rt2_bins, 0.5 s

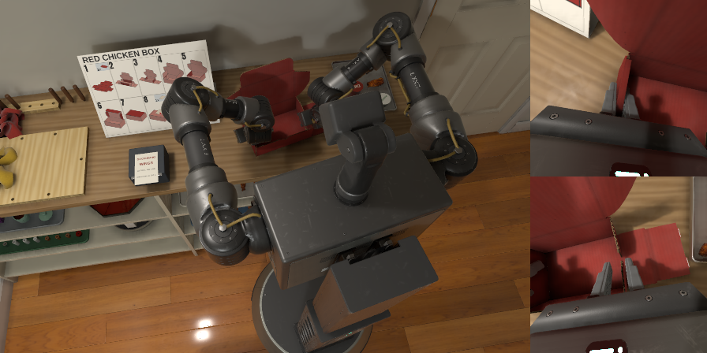R 519 -129 77, 57 3 -82, 4 -100 -1, 24. L 557 82 33, 58 3 -82, 5 -100 0, 9. Base. Camera -205 249 1226, 43 -13 -90, -33 -94 -3

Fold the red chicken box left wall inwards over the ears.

0 144 61 158 170 130 129 254 127 140 127 112 127 128 255 128 128 128
